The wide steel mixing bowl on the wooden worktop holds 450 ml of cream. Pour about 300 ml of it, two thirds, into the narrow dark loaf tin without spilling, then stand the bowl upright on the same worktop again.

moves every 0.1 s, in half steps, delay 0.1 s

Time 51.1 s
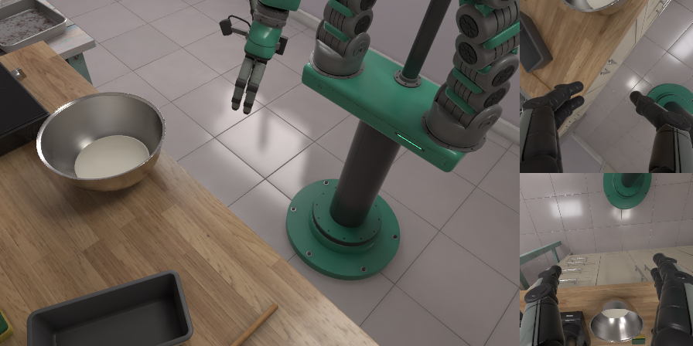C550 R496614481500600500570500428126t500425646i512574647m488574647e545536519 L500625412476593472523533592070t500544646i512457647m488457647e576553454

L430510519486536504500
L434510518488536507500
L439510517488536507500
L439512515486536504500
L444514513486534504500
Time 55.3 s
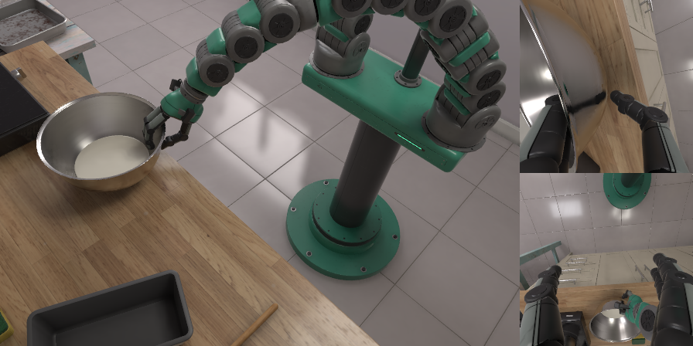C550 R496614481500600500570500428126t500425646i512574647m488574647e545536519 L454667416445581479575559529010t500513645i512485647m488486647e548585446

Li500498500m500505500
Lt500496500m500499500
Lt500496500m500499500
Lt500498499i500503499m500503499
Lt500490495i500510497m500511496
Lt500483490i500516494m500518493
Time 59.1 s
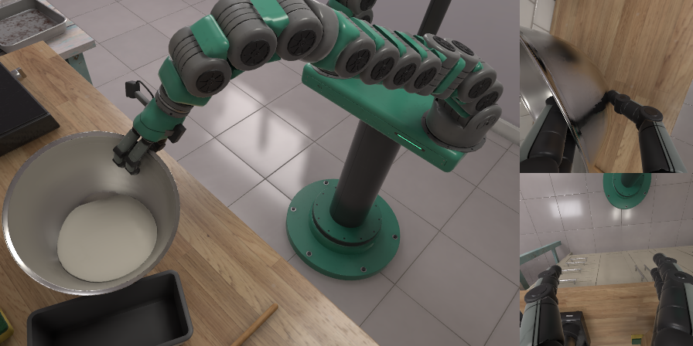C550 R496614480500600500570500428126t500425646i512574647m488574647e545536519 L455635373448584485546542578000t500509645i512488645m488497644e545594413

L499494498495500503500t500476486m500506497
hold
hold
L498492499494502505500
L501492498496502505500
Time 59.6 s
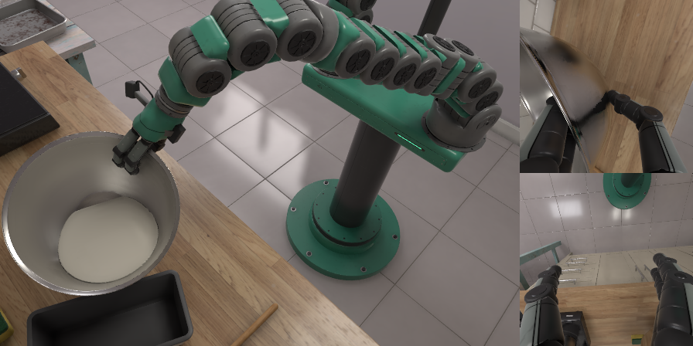C550 R496614481500600500570500428126t500425646i512574647m488574647e545536519 L454635373447583485545543578000t500509645i512488646m488497644e545593413

L503488497500504508500
L504486495503508511500t500475484i500513495
L505480491504510516500t500476485m500505498
L505478491503510518500
L506482493506510516500
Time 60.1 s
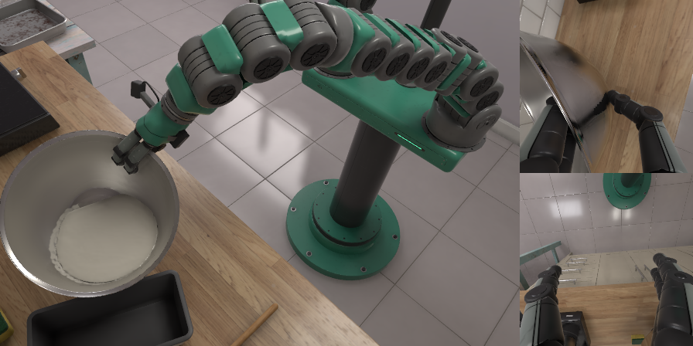C550 R496614480500600500570500428126t500425646i512574647m488574647e545536519 L455632372438578495547542578000t500508645i512487646m488497645e551589408

L507486492506512516500
L505484489504510516500
L504486493502508515500i500516494m500504498
L504490493499506512500
L505492497496504507500
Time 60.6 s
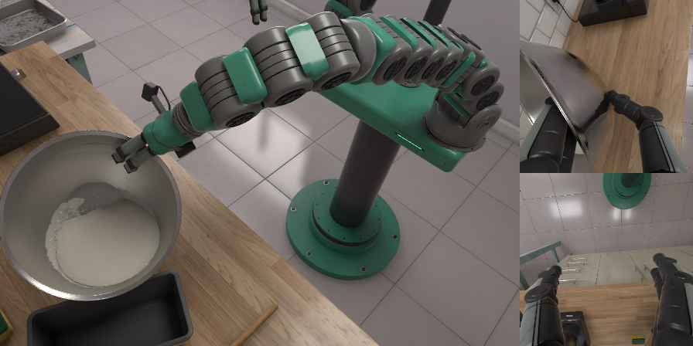C550 R496614480500600500570500428126t500425646i512574647m488574647e545536519 L456630370429570505548542577000t500508645i512485646m488498644e557589402

L502492501494502505500
hold
L501494498493500504500
Lt500476485i500517493m500503499
L501494498493500502500
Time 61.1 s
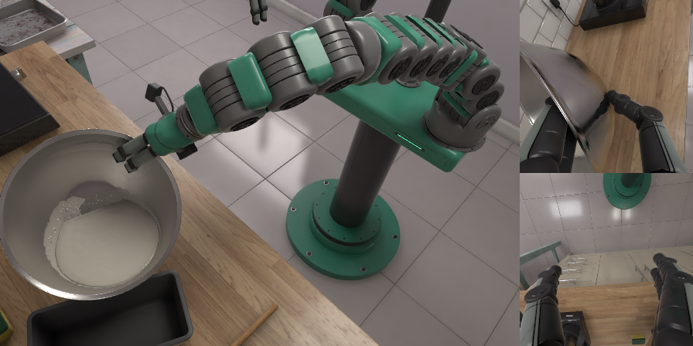C550 R496614481500600500570500428126t500425646i512574647m488574647e545536519 L456629370428569505548544576000t500508645i512485646m488498644e558588402

hold
hold
hold
hold
hold
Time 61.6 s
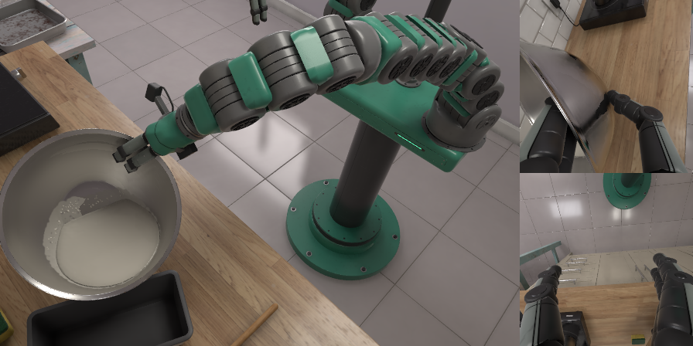C550 R496614480500600500570500428126t500425646i512574647m488574647e545536519 L456629370428570505548544576000t500508645i512485646m488498645e558588402

Lm500502499
hold
hold
hold
hold
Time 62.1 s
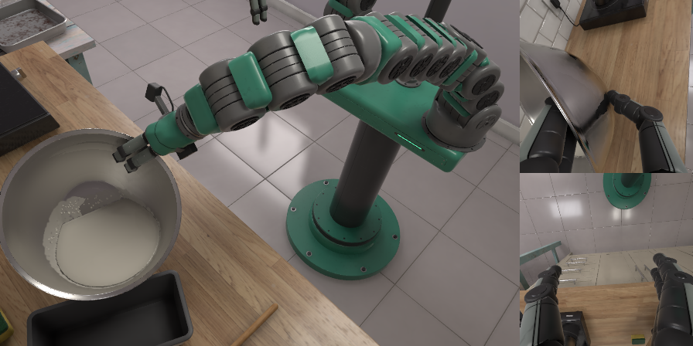C550 R496614480500600500570500428126t500425646i512574647m488574647e545536519 L456629370428570505548544576000t500508645i512485646m488498645e558588402

hold
hold
Lt500475485m500501500
L502496499497500503500
L503496497500500506500
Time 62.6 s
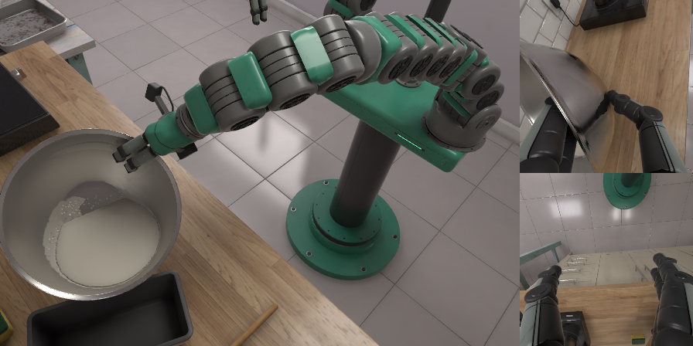C550 R496614481500600500570500428126t500425646i512574647m488574647e545536519 L456629370428569506548544576000t500508645i512485646m488497645e558588402

L504494493504500507500
L506494493506500508500
L506496493506502508500
L506494493505502510500
L507494492504500507500
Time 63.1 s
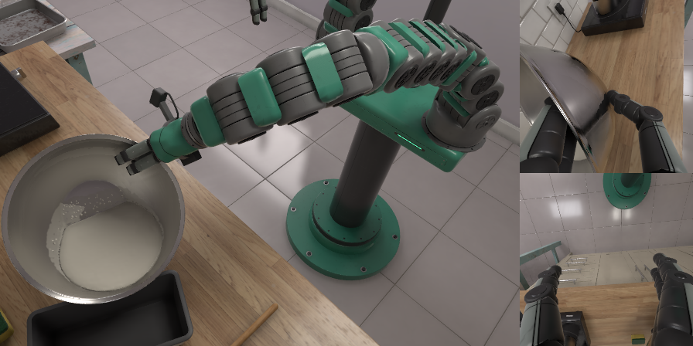C550 R496614480500600500570500428126t500425646i512574647m488574647e545536519 L458629368424564512546539580000t500508645i512485647m488497645e561590398

L506492493502500507500
L501492496500500506500
L501494498499500504500
L502494499
L503494497497500503500
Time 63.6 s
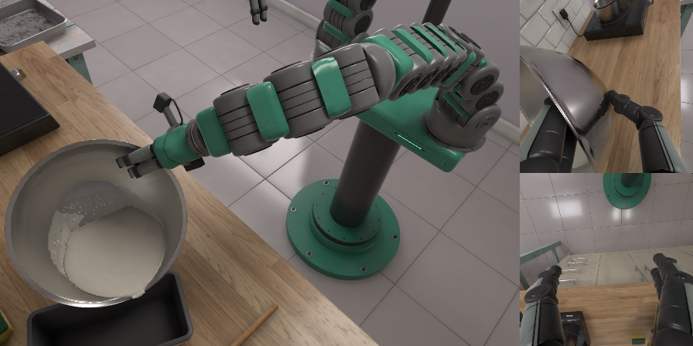C550 R496614481500600500570500428126t500425646i512574647m488574647e545536519 L458628367423561515545536582000t500508645i512484647m488497645e562592396

Lt500475484i500519492m500501500
L501496498497500503500
L501494496497500503500
L503494497497500503500
L503494497497500503500
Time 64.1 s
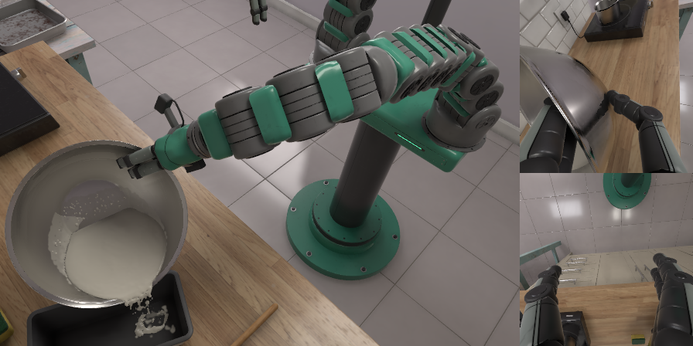C550 R496614480500600500570500428126t500425646i512574647m488574647e545536519 L459627367422560516544535582000t500508645i512484647m488497646e562592395

L501494498499500504500
L501494496
L501496496497500503500
L503496497497500503500
L503496497497500503500
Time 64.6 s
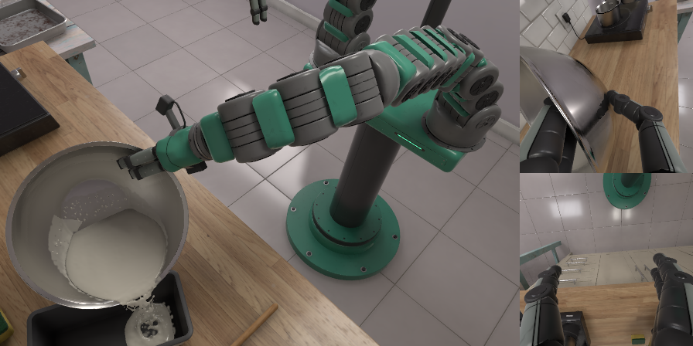C550 R496614481500600500570500428126t500425646i512574647m488574647e545536519 L459627366421559518544534583000t500508645i512484647m488497646e563593394

L501494496497500503500
L501494498497500503500
L501496498497500503500
L501496498499500504500
L501494496
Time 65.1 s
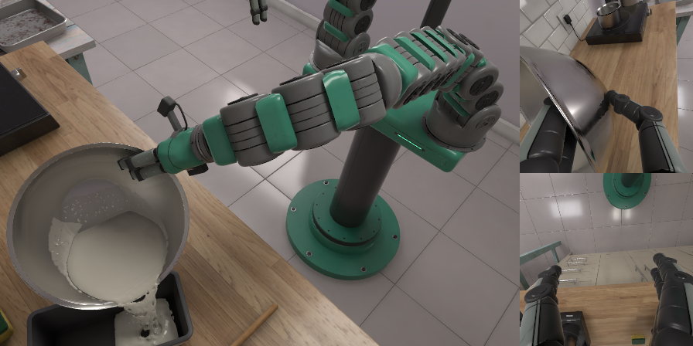C550 R496614481500600500570500428126t500425646i512574647m488574647e545536519 L460626366420557519543533584000t500508644i512484647m488497646e563594393

L501496496497500503500
L501496496497500503500
L502496499497500503500
L503494497499500504500
hold
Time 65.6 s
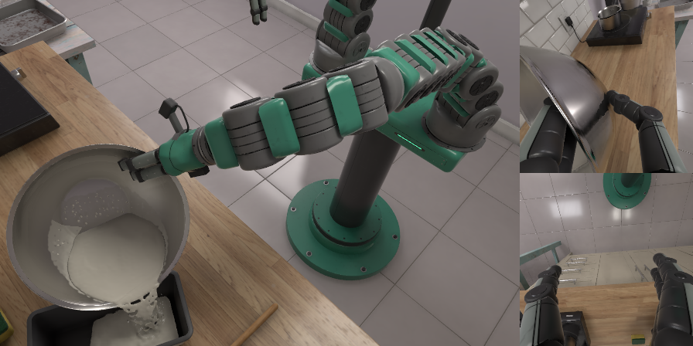C550 R496614481500600500570500428126t500425646i512574647m488574647e545536519 L460626365419556520543532585000t500508644i512484647m488497646e564594392

L501496496497500503500
L501496496497500503500
L501496496499500504500t500476485i500521491m500501500
L503496497
L503496497497500503500
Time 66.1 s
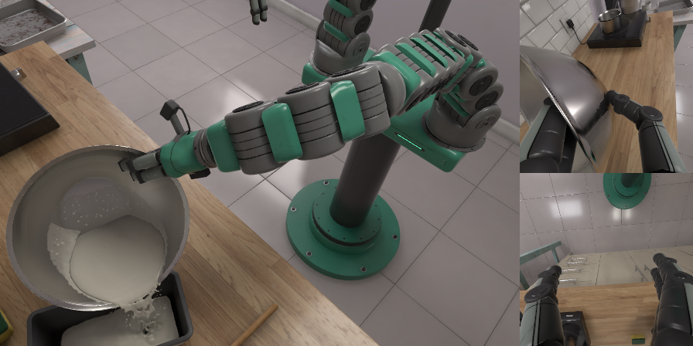C550 R496614480500600500570500428126t500425646i512574647m488574647e545536519 L460625365419554521543530585000t500507644i512484646m488496646e564595391

L501494496499500504500
L501496496
L503496497497500503500
L503494497497500503500
L501496496499500504500
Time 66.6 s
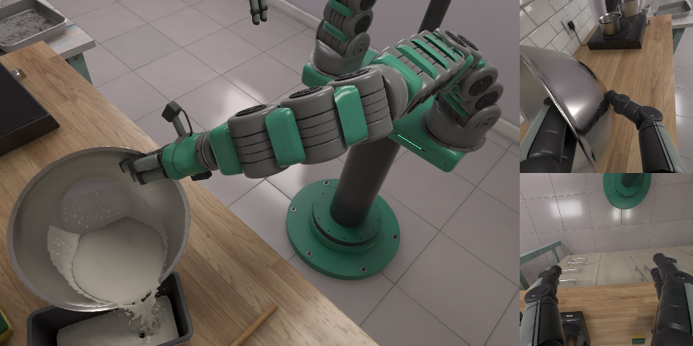C550 R496614481500600500570500428126t500425646i512574647m488574647e545536519 L461625364418552522542530586000t500507644i512484646m488496646e565596390

L501496496499500504500
L503496497499500504500
hold
L501496496499500504500
hold
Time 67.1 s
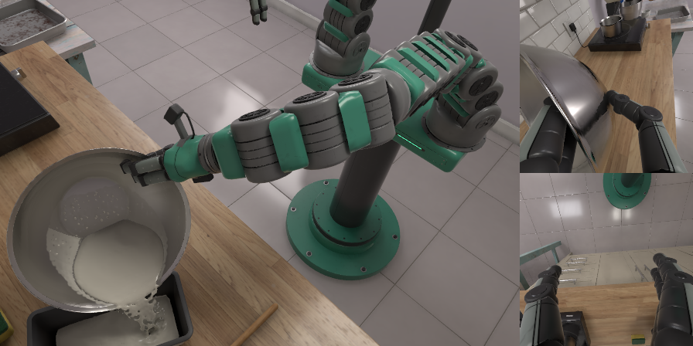C550 R496614481500600500570500428126t500425646i512574647m488574647e545536519 L461624363417550523542528586000t500507644i512484646m488496646e566597389

L501496496
L502494499499500504500
L503494497
hold
L501496496499502502500
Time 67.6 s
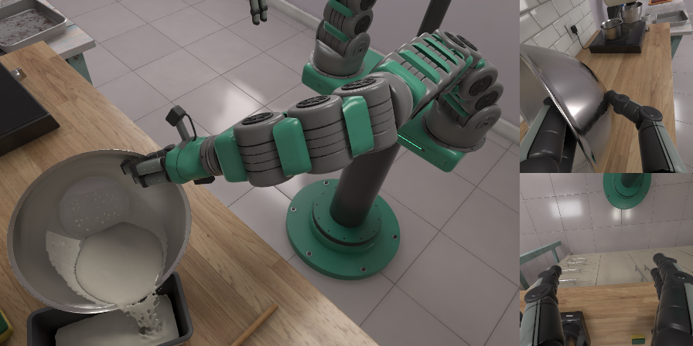C550 R496614480500600500570500428126t500425646i512574647m488574647e545536519 L462624363416549524541528587000t500507644i512484646m488496646e566597389

hold
L502496494499500504500i500522490
Li500521491
L503492497499500504500
Li500522490
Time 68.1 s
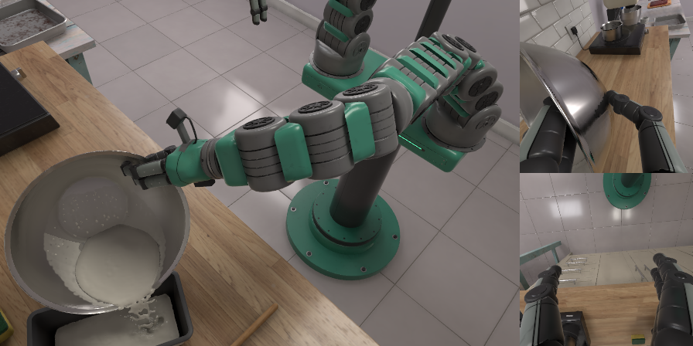C550 R496614481500600500570500428126t500425646i512574647m488574647e545536519 L462623362416548526541526587000t500507644i512484646m488496646e566599387

Lt500477486i500521491m500502499
hold
L501498498
hold
Li500522491
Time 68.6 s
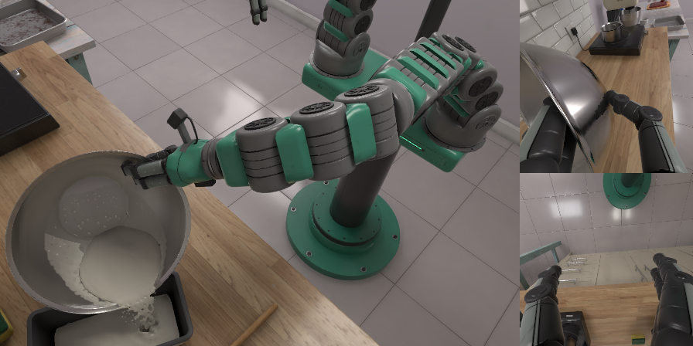C550 R496614480500600500570500428126t500425646i512574647m488574647e545536519 L462623362416547526541526587000t500507644i512484646m488496646e566599387

hold
hold
hold
hold
L501496498
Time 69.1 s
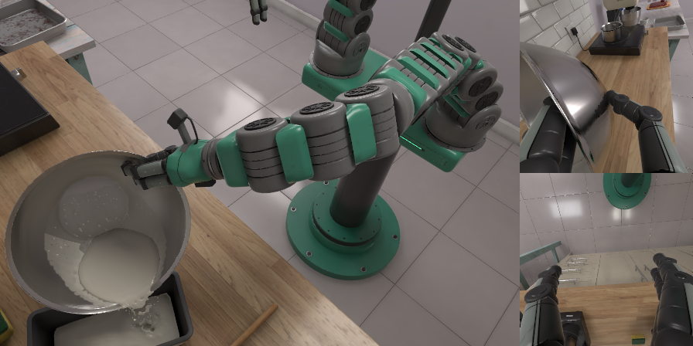C550 R496614481500600500570500428126t500425646i512574647m488574647e545536519 L462623362416547526541526587000t500507644i512484646m488496646e566599387

hold
hold
L499498502i500523490
L496502505494500500500
L492506512487500496500
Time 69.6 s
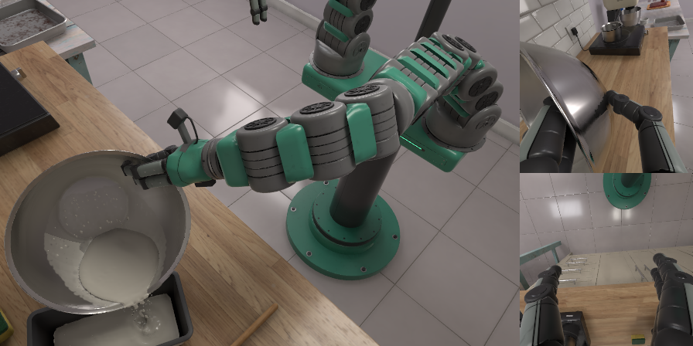C550 R496614480500600500570500428126t500425646i512574647m488574647e545536519 L462624362416548525541527587000t500507644i512484646m488496646e566599388

L489508517481500492500
L485514523477500487500
L484520525473498486500
L484520525471498485500
L486516525469500485500
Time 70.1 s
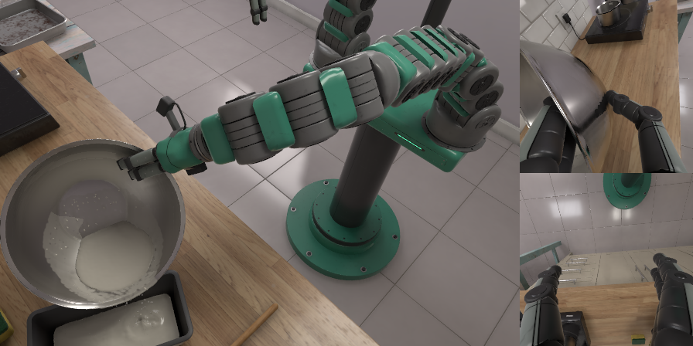C550 R496614481500600500570500428126t500425646i512574647m488574647e545536519 L458629368423562515545537581000t500506644i512484646m488496646e562591397

L490508518475500486500
L496500513484500491500
L500500513490498493500
L503500520488498492500
L502502528485498487500m500504498
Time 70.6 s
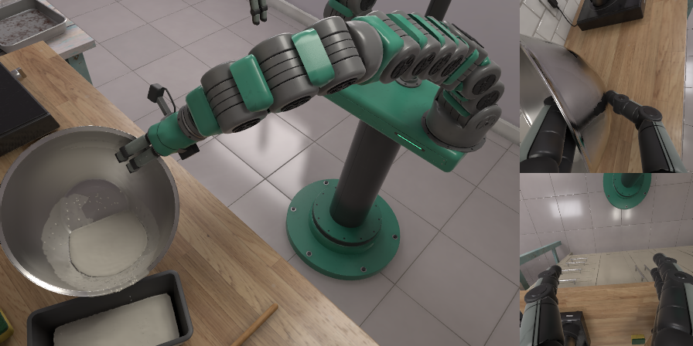C550 R496614480500600500570500428126t500425646i512574647m488574647e545536519 L457630372430571505549543576000t500506644i512485646m488495646e559586404

L502504536484498485500
L502506542480498484500
L503508545475500484500
L505510545474500484500
L505516547473500486500
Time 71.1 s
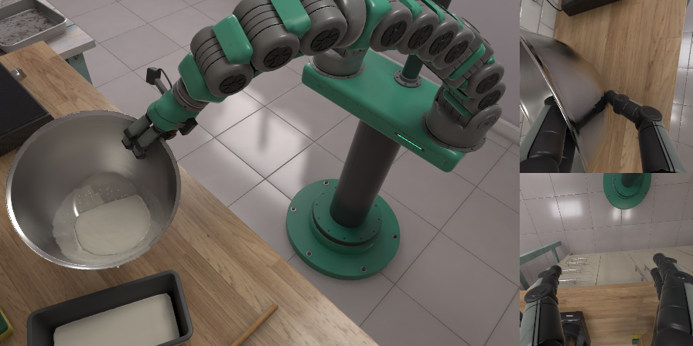C550 R496614481500600500570500428126t500425646i512574647m488574647e545536519 L458633383442581492555547569000t500506644i512487645m488495646e555579417

L502520549472502488500i500519492m500505498
L501520546470504489500
L502522549469504491500
L497520553471508493500i500516493m500507497
L494526563472514496500
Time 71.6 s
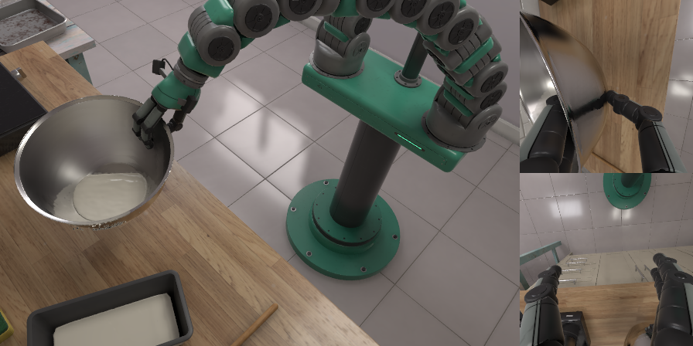C550 R496614480500600500570500428126t500425646i512574647m488574647e545536519 L458640395450582473563556554000t500506644i512488645m488494647e553576435

L491536572475522499500
L487540573483528501500
L486554567491528502500
L489562551498524501500i500514494m500508496
L494570534499516502500
